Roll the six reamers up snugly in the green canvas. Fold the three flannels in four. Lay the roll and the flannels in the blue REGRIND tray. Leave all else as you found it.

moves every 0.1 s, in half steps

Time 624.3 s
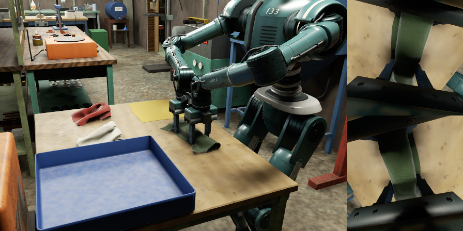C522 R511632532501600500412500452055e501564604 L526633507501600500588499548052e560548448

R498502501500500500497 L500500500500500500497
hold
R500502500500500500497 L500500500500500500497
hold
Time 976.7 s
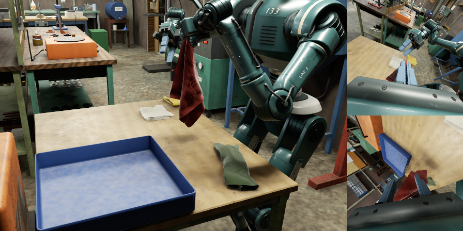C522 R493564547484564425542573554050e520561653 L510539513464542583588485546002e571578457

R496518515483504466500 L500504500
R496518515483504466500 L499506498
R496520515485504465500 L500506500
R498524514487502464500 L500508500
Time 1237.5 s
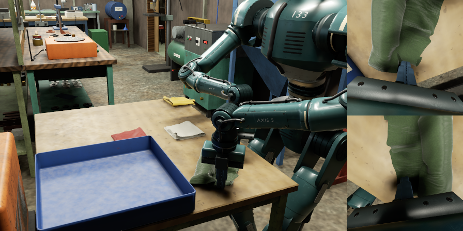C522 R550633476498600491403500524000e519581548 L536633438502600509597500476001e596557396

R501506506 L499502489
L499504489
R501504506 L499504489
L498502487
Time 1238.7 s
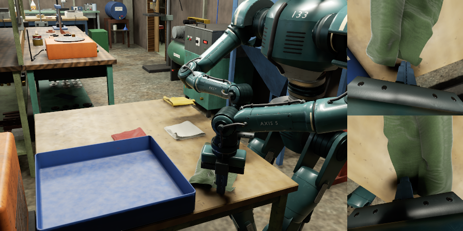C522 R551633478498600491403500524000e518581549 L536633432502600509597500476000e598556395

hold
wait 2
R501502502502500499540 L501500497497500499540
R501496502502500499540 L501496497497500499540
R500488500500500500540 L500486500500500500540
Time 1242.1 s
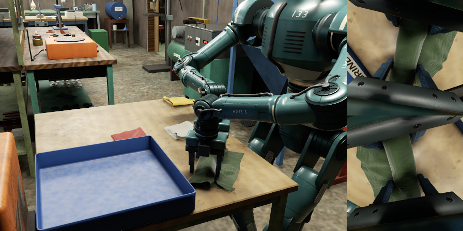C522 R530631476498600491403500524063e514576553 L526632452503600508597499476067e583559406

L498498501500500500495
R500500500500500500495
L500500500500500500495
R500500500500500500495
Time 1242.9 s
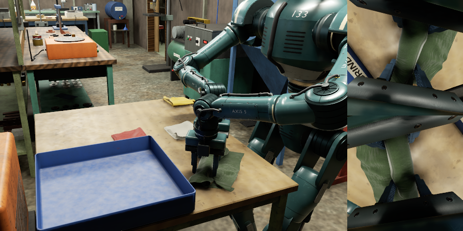C522 R530631476498600492403500524050e514576553 L526632453503600508597499476049e583559406

L500500500500500500495
R500500500500500500495
L500500500500500500495
R500500500500500500495
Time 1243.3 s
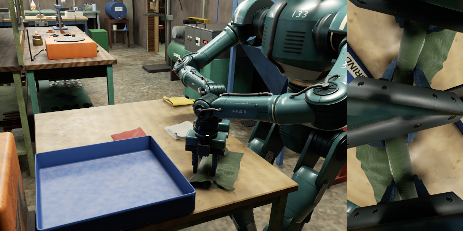C522 R530631476498600492403500524041e514576553 L526632453503600508597500476044e583559406

L500500500500500500495
R500502500500500500495
hold
R500502500500500500495 L500502500500500500495
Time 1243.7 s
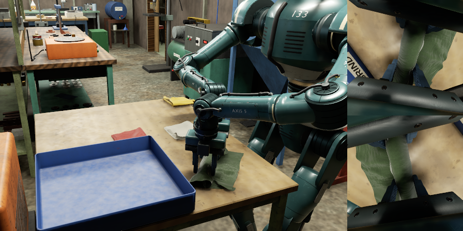C522 R530631476498600492403500524040e514576553 L526632453502600508597500475041e583559406

hold
R500502500 L500502500500498500505
hold
R498502501 L498502501500500500505
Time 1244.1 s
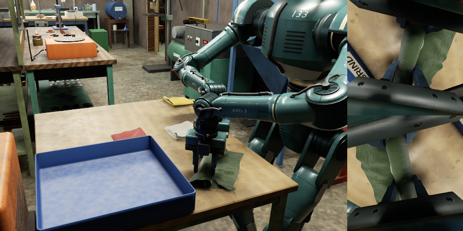C522 R530631476498600492403500524040e514576553 L526631453502600508597500476040e583559406

hold
R498500501
R498500501502500499505 L497502504
hold
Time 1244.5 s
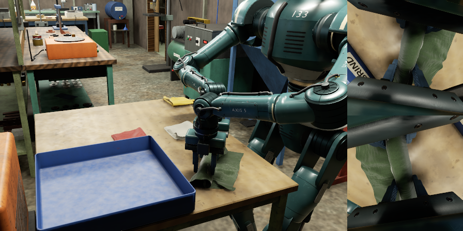C522 R530631476498600492403500524039e514576553 L526631453502600508597500475039e582559406

R497502499500500500500 L496502502500500500505
R497502499
L497502504
R497500499
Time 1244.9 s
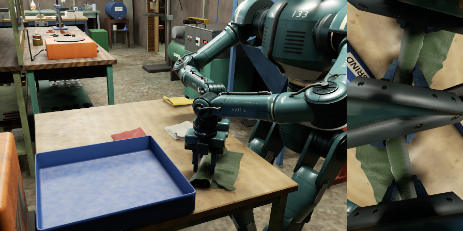C522 R530631476498600492403500524039e514576553 L525631453502600508597499475039e582559406

hold
hold
R497502499500500500505
hold
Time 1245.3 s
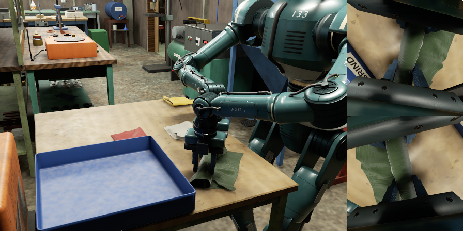C522 R530631476498600492403500524039e514576553 L525631453502600508597500475039e582559406

hold
hold
hold
R499500498
R499498498 L499500503
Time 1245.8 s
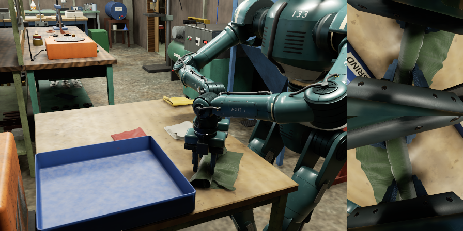C522 R530631476498600493403500524039e514576553 L525631453502600508597500475039e582559406

L499498503
R497498499498500501505 L497498504501498502505
R498498501
R500498500500500500505 L498502501500500500505
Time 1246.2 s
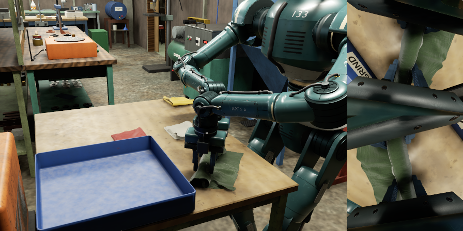C522 R529630476498600492403500524037e513576553 L525630453502600508597500476037e582559406

R500500500500500500500
R500502500500500500505 L498502501502500499505
R500502500 L499502503
hold
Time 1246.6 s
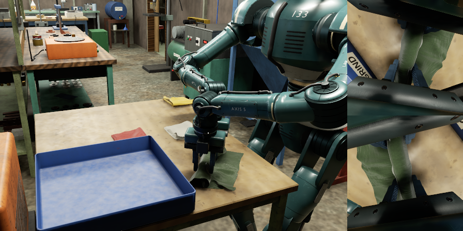C522 R529630476498600492403500525036e513576553 L525630453502600508597500475036e582559406

hold
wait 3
L500500500
hold
R500502500500500500505 L498502501500500500505
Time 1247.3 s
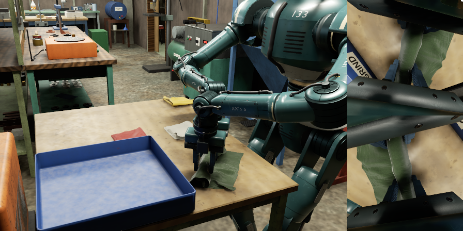C522 R530630476498600492403500524034e513576553 L525630453502600508597500475033e582559406

R498502501500500500505 L498502501500500500505
R500502500500500500505 L500500500500500500505
R500502500500500500505 L502500499500500500505
R502502499500500500505 L502502499500500500505
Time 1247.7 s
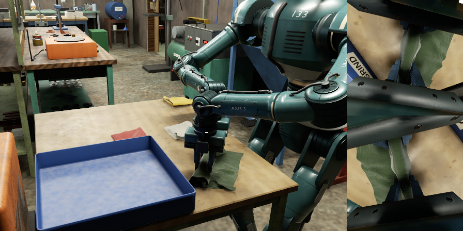C522 R529630476497600492403499525028e513576553 L525630453502600508597500475028e582558406

R502504499500500500505 L500502500500500500505
R502504499500500500539 L500502500500498500539
L500504500
L500506500
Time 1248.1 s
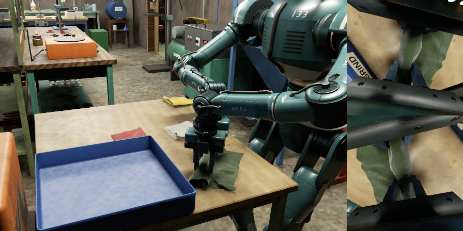C522 R529630476497600492403499524040e513576553 L525630453502600508597500475037e582559406

L498504501
hold
hold
hold
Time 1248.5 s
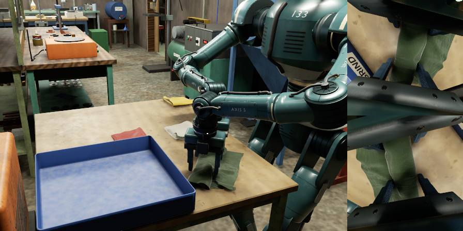C522 R530630476497600492403499524066e514576553 L525631453502600508597500476066e582559406

hold
hold
R500498500
L500498500
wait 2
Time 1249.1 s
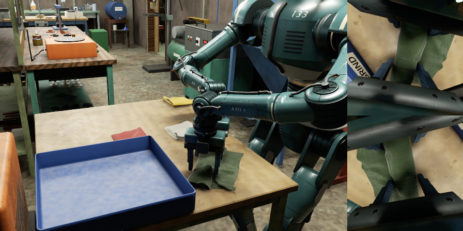C522 R530630476497600492403499525066e513576553 L525630453502600508597500476066e582559406

R500498500
L500498500
R500492500 L500492500
R498486501 L500486500
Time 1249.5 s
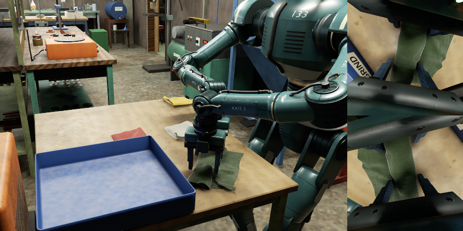C522 R530629476497600492403499525066e513575553 L525629453502600508597500476066e582559406

R498476501 L500478500
R500470500 L500470500
R500468500 L500466500
R502468499 L500468500
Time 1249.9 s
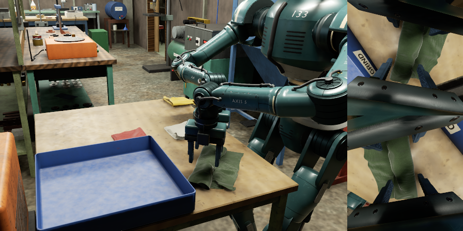C522 R529623476497600492403499524066e512573552 L525624453502600508597500476066e582556404

R500476500 L500476500
R500486500 L500484500
hold
R500498500
